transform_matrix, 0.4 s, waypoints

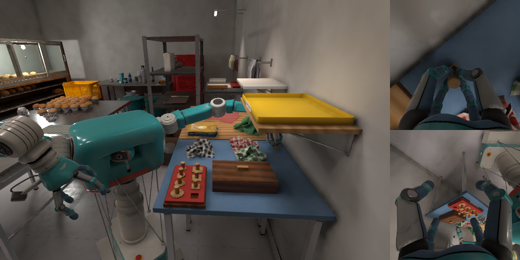R 497 -239 210, 7 42 -91, -72 65 24, 100, tips 0 -57 123, 56 0 123, 0 56 123, -56 0 123. L 472 766 37, 34 6 -94, 77 -59 25, 13, tips 0 11 122, 12 0 122, 0 -16 123, -13 0 122. Base. Camera 1018 -268 567, -73 57 -38, 62 78 -2
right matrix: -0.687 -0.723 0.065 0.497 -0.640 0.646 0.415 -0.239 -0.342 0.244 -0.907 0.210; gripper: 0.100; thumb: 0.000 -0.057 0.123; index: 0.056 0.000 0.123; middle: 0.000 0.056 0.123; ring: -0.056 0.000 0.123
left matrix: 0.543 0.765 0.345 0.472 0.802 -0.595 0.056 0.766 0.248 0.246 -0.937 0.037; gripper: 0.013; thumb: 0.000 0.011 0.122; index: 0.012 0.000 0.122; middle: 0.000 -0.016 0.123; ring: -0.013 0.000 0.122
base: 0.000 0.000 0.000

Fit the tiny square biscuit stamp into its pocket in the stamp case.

right matrix: -0.687 -0.724 0.066 0.497 -0.640 0.646 0.415 -0.239 -0.343 0.243 -0.907 0.211; index: 0.057 0.000 0.123; middle: 0.000 0.057 0.123; ring: -0.057 0.000 0.123
left matrix: 0.512 0.746 0.425 0.469 0.802 -0.592 0.073 0.764 0.307 0.304 -0.902 0.051; gripper: 0.000; thumb: 0.000 0.001 0.116; index: -0.004 -0.001 0.113; middle: 0.000 0.003 0.112; ring: 0.004 -0.001 0.112
